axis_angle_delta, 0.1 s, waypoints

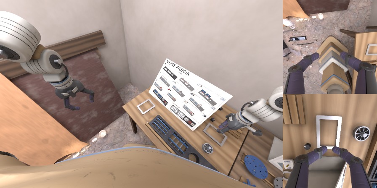R 278 -435 90, 0 1 -100, -71 70 1, 11, tips 0 -14 146, 0 13 146. L 294 297 248, 0 0 -100, 67 -74 0, 50, tips 0 34 146, 0 -33 147. Base. Camera 88 5 647, 58 5 -81, 8 -100 0

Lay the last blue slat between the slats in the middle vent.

right position: 4.9 -12.2 0.1; rotation: 0.73 0.69 0.06 2.7; gripper: 1.1; thumb: 0.0 -0.1 0.0; index: 0.0 0.0 0.0
left position: 0.0 0.0 0.0; rotation: 0.95 -0.29 0.07 0.1; gripper: 5.0; thumb: 0.0 0.1 0.0; index: 0.0 0.0 0.0
base: 0.0 0.0 0.0
